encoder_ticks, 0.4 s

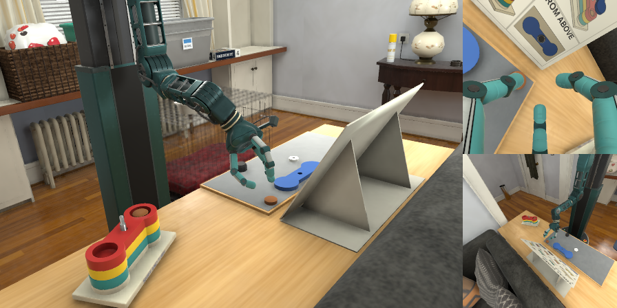R joints 9 -3 92 34 -65 44, 513 -23 81, 71 -20 -68, 10 -92 37, 49, tips 0 -33 153, 28 16 152, -28 16 152. Torso joints 752. Base. Camera 1026 -680 490, -63 67 -38, 74 67 -5
2148,2017,3089,2437,1309,2547,49,0,-33,153,28,16,152,-28,16,152,752,0,0,2048

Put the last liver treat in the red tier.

2128,2029,3046,2443,1335,2537,49,0,-33,153,28,16,152,-29,17,152,752,0,0,2048
